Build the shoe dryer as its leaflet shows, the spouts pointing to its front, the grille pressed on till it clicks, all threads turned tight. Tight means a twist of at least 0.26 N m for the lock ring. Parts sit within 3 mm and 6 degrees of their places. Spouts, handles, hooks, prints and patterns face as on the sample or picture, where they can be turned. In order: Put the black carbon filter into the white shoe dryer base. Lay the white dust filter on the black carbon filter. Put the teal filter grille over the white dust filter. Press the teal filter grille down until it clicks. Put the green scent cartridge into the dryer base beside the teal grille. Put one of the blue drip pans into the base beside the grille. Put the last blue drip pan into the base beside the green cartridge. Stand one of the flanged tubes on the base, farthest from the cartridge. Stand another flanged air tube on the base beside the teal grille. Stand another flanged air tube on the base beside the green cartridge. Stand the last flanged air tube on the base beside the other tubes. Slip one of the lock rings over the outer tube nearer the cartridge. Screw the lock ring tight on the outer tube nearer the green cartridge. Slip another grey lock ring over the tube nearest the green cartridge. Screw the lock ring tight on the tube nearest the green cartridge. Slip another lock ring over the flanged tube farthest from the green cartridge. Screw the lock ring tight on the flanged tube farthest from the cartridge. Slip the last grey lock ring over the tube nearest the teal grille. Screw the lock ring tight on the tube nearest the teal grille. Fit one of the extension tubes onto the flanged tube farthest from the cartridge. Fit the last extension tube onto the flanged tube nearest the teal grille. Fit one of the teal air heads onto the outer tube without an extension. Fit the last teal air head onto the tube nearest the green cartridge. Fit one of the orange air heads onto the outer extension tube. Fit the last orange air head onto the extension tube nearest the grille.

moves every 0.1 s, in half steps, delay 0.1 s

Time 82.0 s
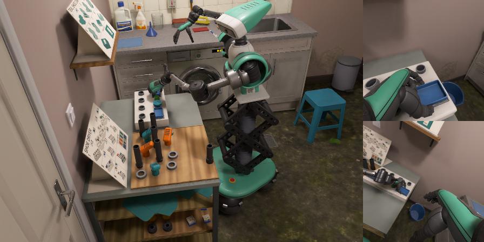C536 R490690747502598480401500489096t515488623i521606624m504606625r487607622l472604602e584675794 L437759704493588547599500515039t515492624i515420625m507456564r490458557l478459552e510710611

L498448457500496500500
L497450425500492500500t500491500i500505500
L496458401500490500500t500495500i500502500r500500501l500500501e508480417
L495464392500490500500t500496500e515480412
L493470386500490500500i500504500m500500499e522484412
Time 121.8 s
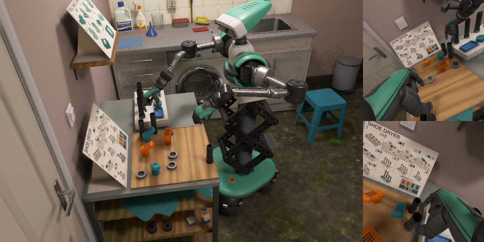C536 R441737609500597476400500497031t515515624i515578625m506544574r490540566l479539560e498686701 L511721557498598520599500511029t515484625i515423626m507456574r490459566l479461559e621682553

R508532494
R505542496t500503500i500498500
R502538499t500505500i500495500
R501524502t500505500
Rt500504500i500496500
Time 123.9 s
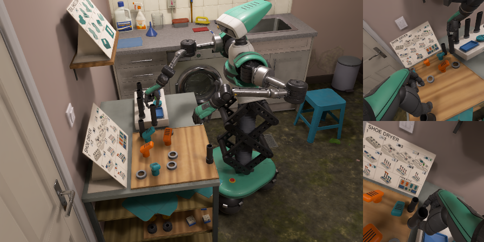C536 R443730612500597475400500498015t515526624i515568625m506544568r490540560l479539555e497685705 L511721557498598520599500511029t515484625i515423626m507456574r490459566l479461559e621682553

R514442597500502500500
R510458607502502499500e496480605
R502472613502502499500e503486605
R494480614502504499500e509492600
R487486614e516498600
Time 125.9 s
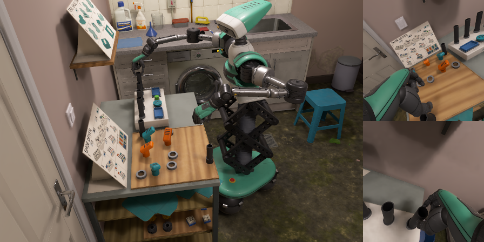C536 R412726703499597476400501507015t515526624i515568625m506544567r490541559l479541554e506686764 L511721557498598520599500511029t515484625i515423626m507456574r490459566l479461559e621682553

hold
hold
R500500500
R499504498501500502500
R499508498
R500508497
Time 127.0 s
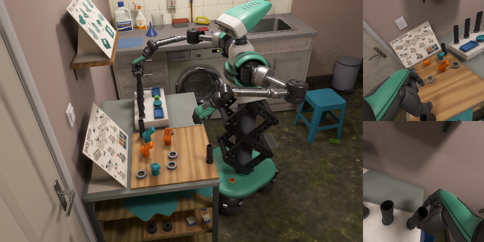C536 R411729703498597476400499507015t516526624i515568625m506544567r490541559l479541554e506687763 L511721557498598520599500511029t515484625i515423626m507456574r490459566l479461559e621682553

R500510500
R500510500
R500512500e501498502
R500512500
hold
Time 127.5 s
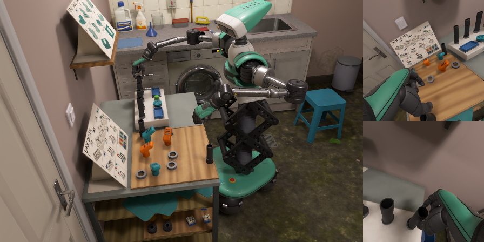C536 R411732703498597476400499507015t515526624i515568625m506544567r490541559l479541554e506688763 L511721557498598520599500511029t515484625i515423626m507456574r490459566l479461559e621682553

hold
R500500500
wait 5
R500498500t501504499i500496499
Rt500501500i500499500
Rt500499500i500501500
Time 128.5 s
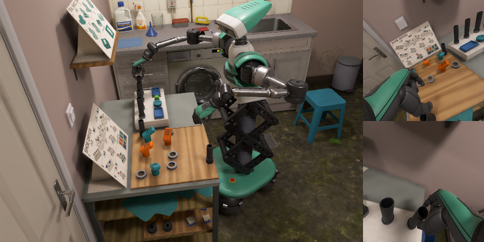C536 R411732703498597476400499507015t515526624i515568625m506544567r490541559l479541554e506688763 L511721557498598520599500511029t515484625i515423626m507456574r490459566l479461559e621682553

Rt500499500i500501500
Rt500498500i500502500
R500494500t500497500i500503500
R503476500t500493500i500506500m500500502r500500501l500500501
R506454498t500497500i500502500m500500504r500499503l500498503
R522438489t500494500i500506500m500500505r500498503l500499504
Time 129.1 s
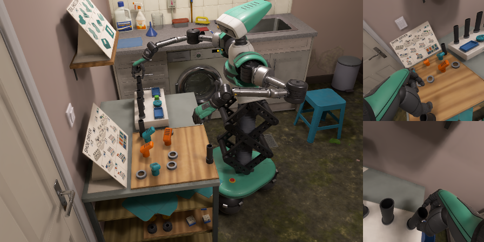C536 R411731703498597476400499507022t515521624i515573625m506544567r490541559l478541554e506687763 L511721557498598520599500511029t515484625i515423626m507456574r490459566l479461559e621683553

R543434478t500490500i500510500m500500505r500499503l501499504
R568454460t500485500i500514500r500500502l501500502
R583484444498500501500r500500502l501500502
R588512430496504501500m500500501r500500502l500500501e507498510
R583524424494508499500i500502500
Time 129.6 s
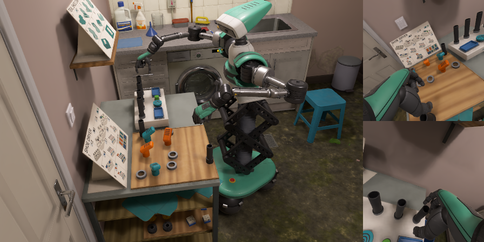C536 R424719695497597476400498507044t515506624i515587625m506544574r490540564l479539559e509683767 L511721557498598520599500511029t515484625i515423626m507456574r490459566l479461559e621682553

R578532420490512500500
R572538419487514499500r500501501
R568540417487516499500e479516468
R563542414488516501500e472516456
R559542412487516502500e470522445
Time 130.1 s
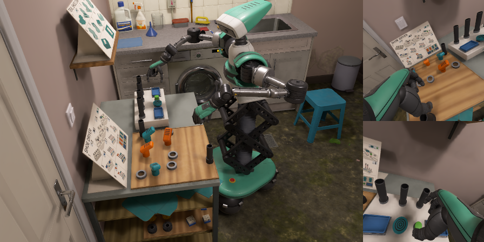C536 R443727674493595468402499518048t515504624i515589625m506544574r490540566l478539559e506686764 L511721557498598520599500511029t515484625i515423626m507456574r490459566l479461559e621682553

R554546411487516502500e469528438
R548546407487516502500e469532428
R546548407487516502500e471534417
R542548405488516504500e476538411
R536548404488516504500e483540403
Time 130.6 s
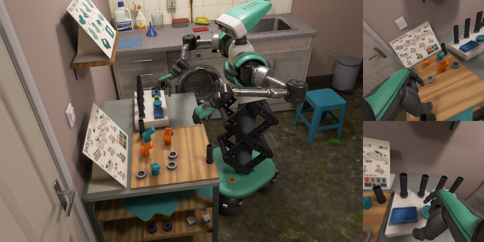C536 R456738651485590460405499532047t515504624i515589625m506544574r490540566l478539559e498693747 L511721557498598520599500511029t515484625i515423626m507456574r490459566l479461559e621683553

R532550402488516504500e490540398
R526550401488516504500e497540395
R521552400489516506500e508542392
R516552401489516506500e518540393
R510556406488516507500
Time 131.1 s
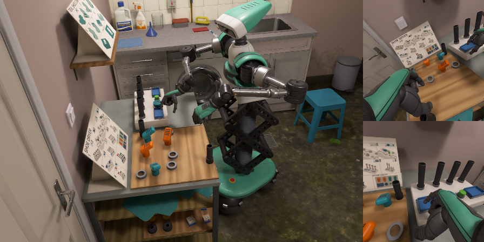C536 R463751625476585453411500546047t515504624i515589625m506544574r490540566l478539559e496704720 L511721557498598520599500511029t515484625i515423626m507456574r490459566l479461559e621683553

R503556413489516506500e543558406
R499558438492512506500e549570432
R498556464495508504500e545566460
R498536487e527542485
R497514500e510516497
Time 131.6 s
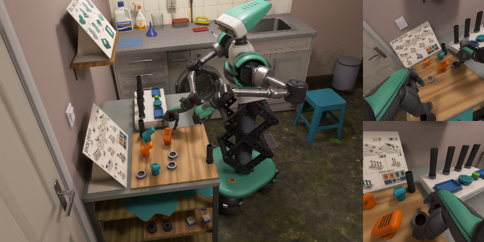C536 R464767605466580451417500556047t515504624i515589625m506544574r490540566l478539559e507720699 L511722557498598520599500511029t515484625i515423626m507456574r490459566l479461559e621683553

R497500502498500501500
hold
R501504502
R501518502e508516501
R500532503t500503500i500497500e518530501
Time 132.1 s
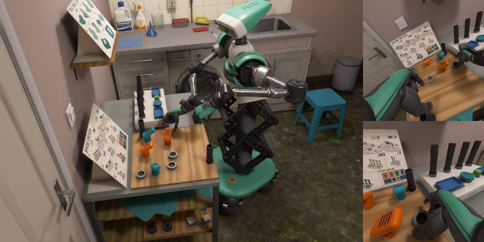C536 R464767605466580450417500556047t515504624i515589625m506544574r490540566l478539559e508720699 L511721557498598520599500511029t515484625i515423626m507456574r490459566l479461559e621682553

R500536503t500505500i500495500
R501530502i500495500
R503518500t500504500i500495500
Rt500504500i500495500
Rt500504500i500495500
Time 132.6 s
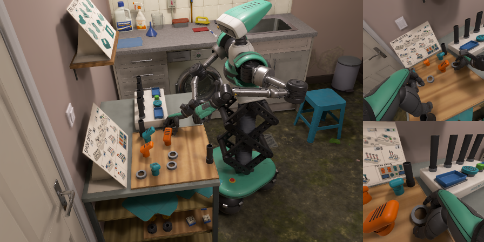C536 R464774606466580450417500556040t515508624i515584625m506544574r490540566l478539559e511725699 L511721557498598520599500511029t515484625i515423626m507456574r490459566l479461559e621682553

Rt500504500i500495500
Rt500504500i500495500
Rt500504500i500495500
Rt499500500i500499500
Rt499504500i500496500m500500499r500500499l501500499
Rm500500497r500500497l501500498
Rt500505499i500495499l501500497
R500496500t500506499i500495499m500500497r500500497
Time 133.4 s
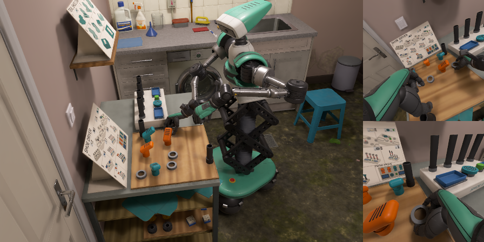C536 R464774606466580450417500556033t515512625i515577626m506544573r490540565l479539558e511725699 L511721557498598520599500511029t515484625i515423626m507456574r490459566l479461559e621682553

R498478501
R499454506t500505500m500500497r500501498l500501499
R502432523
R503420545500502500500e470478547
R501420569e467478567
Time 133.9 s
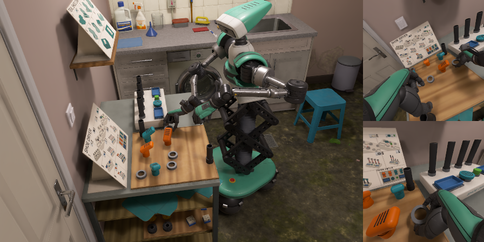C536 R464767607466580450417500556032t515513624i515577625m506544569r490541561l479540556e509724702 L511721557498598520599500511029t515484625i515423626m507456574r490459566l479461559e621682553

R497426584500502500500e469480580
R491436596e476484589
R486442599e483484595
R482448603500502500500e491482596
R477452604e497478597
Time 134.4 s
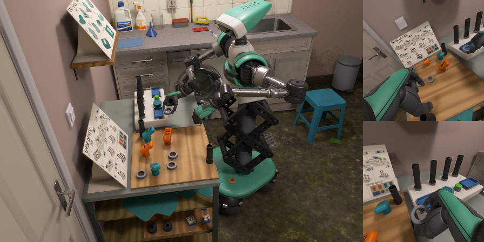C536 R463748629465579450418500557032t515513624i515577625m506544568r490541561l479540556e502719722 L511721557498598520599500511029t515484625i515423626m507456574r490459566l479461559e621683553

R469454603e503476595
R463458602502502499500e509474593
R458460601e515472588
R454460599500502500500e521470586
R450460597500502500500e524472579
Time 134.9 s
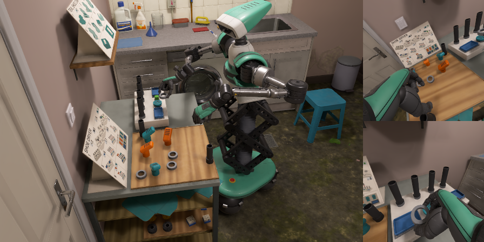C536 R454736657465580451419500559032t515513624i515577625m506544568r490541561l479540556e505711751 L511721557498598520599500511029t515484625i515423626m507456574r490459566l479461559e621682553

R446460595e526470573
R440464591501502502500e527472564
R435464587e528472554
R431468585500502500500e523474545
R427468583e519476536
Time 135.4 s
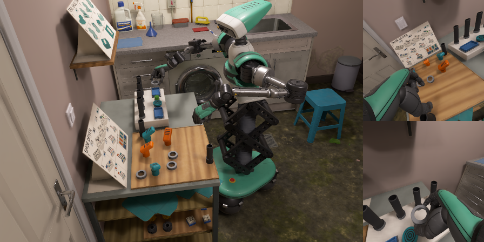C536 R441728679464580452420500560032t515513624i515577625m506544568r490541561l479540556e510705765 L511721557498598520599500511029t515484625i515423626m507456574r490459566l479461559e621682553

R422472580500502500500e512480523
R417472573e507482512
R417482563500502500500e498488501
R423492554e492492493
R442514536501502502500
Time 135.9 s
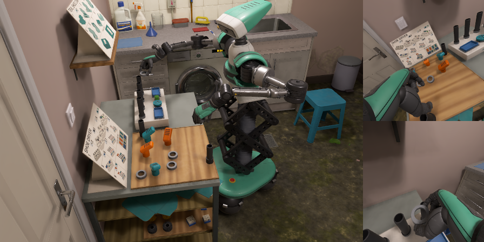C536 R421721699464580452421500561032t515513624i515577625m506544568r490541561l479540556e513700770 L511721557498598520599500511029t515484625i515423626m507456574r490459566l479461559e621682553

R464526519
R486524505
hold
hold
R502500499500502500500
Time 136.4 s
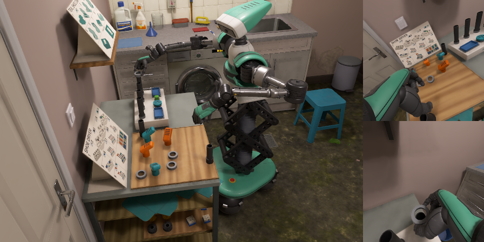C536 R412725704463580452421500561032t515513624i515577625m506544568r490541561l479540556e512701769 L511721557498598520599500511029t515484625i515423626m507456574r490459566l479461559e621682553

R500500500
hold
hold
R500502500
R499506498498500501500
R497510500497500500500
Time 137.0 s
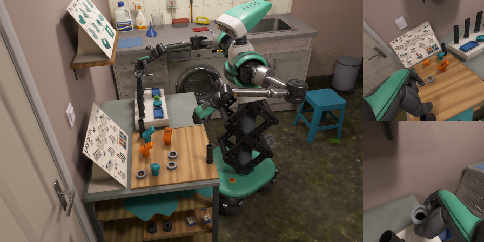C536 R412725704462580453421500562032t515513624i515577625m506544568r490541561l479540556e512701769 L511721557498598520599500511029t515484625i515423626m507456574r490459566l479461559e621682553

R497510500497500500500
R498508501
hold
R500506500
R502510499
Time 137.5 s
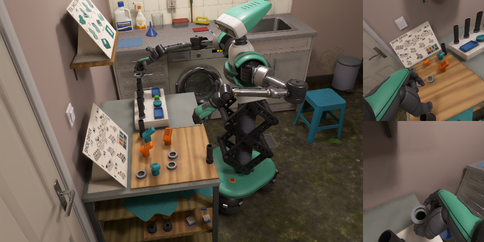C536 R411727704462579452421501562032t515513624i515577625m506544568r490541561l479540556e512702769 L511721557498598520599500511029t515484625i515423626m507456574r490459566l479461559e621682553

R502512499
R500510500
R498510501
R500512500
R500512500
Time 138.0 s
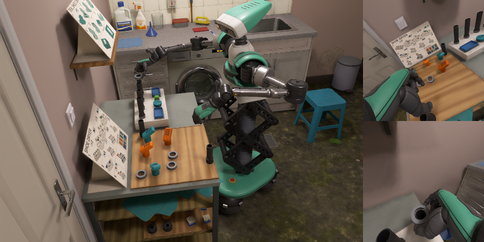C536 R411730704463579452421501562032t515513624i515577625m506544568r490541561l479540556e513703768 L511721557498598520599500511029t515484625i515423626m507456574r490459566l479461559e621682553

R500510500
R501506502
hold
hold
hold
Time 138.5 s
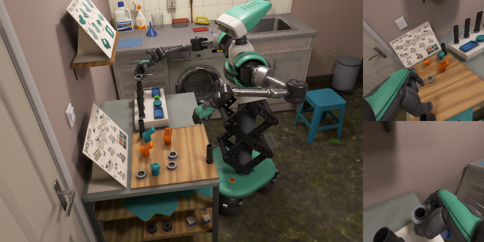C536 R411732704462579452421501562032t515513624i515577625m506544568r490541561l479540556e513704769 L511721557498598520599500511029t515484625i515423626m507456574r490459566l479461559e621682553

R500520500
R500542500
R499564498t499505500i501495500r500500499l500500499
R499570498e506520498
R502576499e505520496
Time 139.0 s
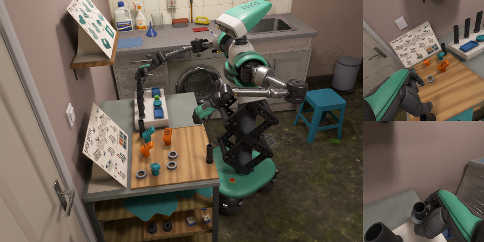C536 R411741704463579452421501562032t515513624i515577625m506544568r490541561l479540555e514707768 L511721557498598520599500511029t515484625i515423626m507456574r490459566l479461559e621682553

R501574502e506522495
R500562500
R500548500
R500532500
R500520500500502500500
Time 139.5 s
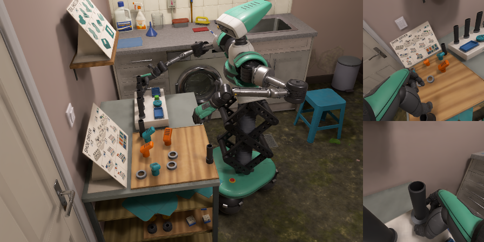C536 R411757704463579451421501562032t514513624i515577626m506544568r490541560l478540555e515712766 L511721557498598520599500511029t515484625i515423626m507456574r490459566l479461559e621682553

R502508499500516500500
R503504498500530500500
R505504496500538500500t502505499
R504504495500540500500
R502504496500540500500e479510461
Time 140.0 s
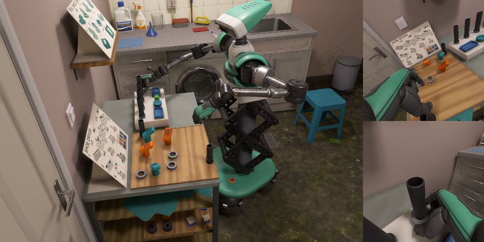C536 R412759704453579460435501576032t515513624i515576626m506544568r490541560l478540555e513715763 L511721557498598520599500511029t515484625i515423626m507456574r490459566l479461559e621682553

R502502496500538500500
R500502497500526500500
hold
R500502500
hold
